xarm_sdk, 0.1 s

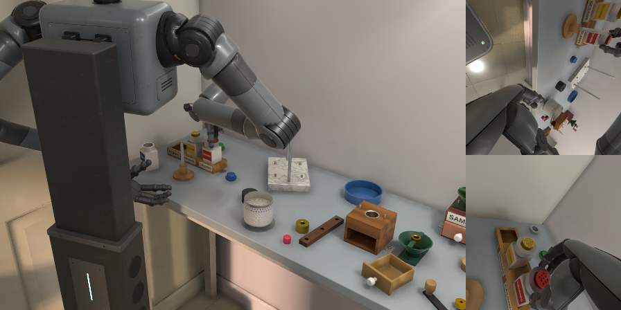R 460 -88 109, -2 1 -100, 95 31 -2, 44, tips 17 15 123, 26 76 125, 6 75 124, -14 42 56. L 99 -68 143, 20 -91 35, -35 27 90, 96, tips 17 13 122, 29 -106 123, 6 -107 125, -18 -107 121. Base. Camera -967 -681 818, 84 30 -45, 34 -94 0
right.set_servo_cartesian([459.7, -88.1, 109.0, -179.1, -0.9, 108.2])
right.set_gripper_position(386)
right.move_thumb(17.1, 15.3, 123.4)
right.move_index(26.2, 76.2, 124.5)
right.move_middle(5.6, 74.7, 124.4)
right.move_ring(-13.5, 42.4, 56.1)
left.set_servo_cartesian([99.4, -67.6, 143.1, 68.6, -15.4, 18.4])
left.set_gripper_position(850)
left.move_thumb(16.9, 12.7, 121.9)
left.move_index(29.1, -106.0, 123.5)
left.move_middle(5.6, -106.9, 124.6)
left.move_ring(-18.0, -107.0, 121.0)
base.move(0.0, 0.0, 0.0)

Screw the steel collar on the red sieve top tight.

right.set_servo_cartesian([459.9, -87.1, 112.0, -179.6, -0.1, 82.0])
right.set_gripper_position(256)
right.move_thumb(17.7, 24.0, 122.5)
right.move_index(26.2, 71.2, 123.8)
right.move_middle(5.6, 71.1, 123.6)
right.move_ring(-13.3, 42.1, 56.8)
left.set_servo_cartesian([99.6, -67.2, 143.1, 68.6, -15.4, 18.4])
